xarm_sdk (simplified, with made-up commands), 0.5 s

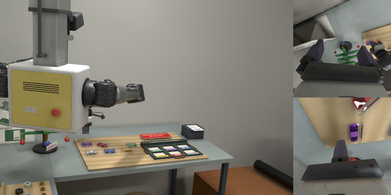R 478 -9 845, 0 -1 -100, -86 -50 1, 0. L 585 271 1085, 0 0 -100, 0 -100 0, 94. Base. Camera -1318 -595 1493, 97 12 -22, 14 -99 7
right.set_servo_cartesian([478.2, -9.0, 844.9, 179.7, -0.2, -59.8])
right.set_gripper_position(0)
left.set_servo_cartesian([585.3, 271.5, 1085.4, 180.0, 0.0, 0.0])
left.set_gripper_position(850)
base.move(0.0, 0.0, 0.0)

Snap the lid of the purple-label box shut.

right.set_servo_cartesian([442.2, -29.1, 821.2, 179.8, -0.3, -59.8])
left.set_servo_cartesian([585.1, 271.8, 1085.4, 180.0, 0.0, 0.0])
base.move(-0.1, 0.1, 0.0)
